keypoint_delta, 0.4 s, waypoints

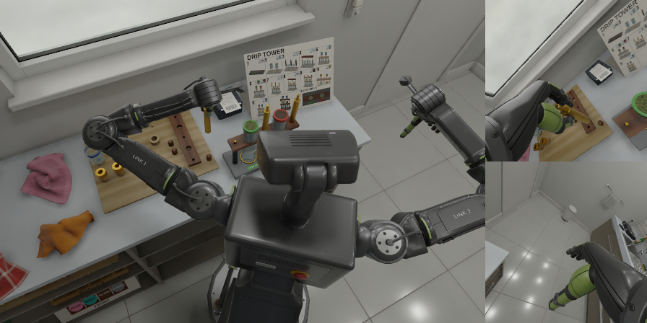R 603 806 629, -1 100 0, 93 1 37, 96, tips 15 -12 123, 21 106 124, 4 106 125, -13 107 122, -28 104 102. L -99 806 695, -2 100 2, 33 3 -94, 14, tips 15 -30 124, 25 -59 126, 6 -59 125, -10 -43 55, -22 -42 51. Base. Camera 1941, 2 85 52, 100 -3 0

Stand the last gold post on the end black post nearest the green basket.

R501500500 L594480483493499512507500487t503484495i497510496m500507497r500500500l500500500 B500500500
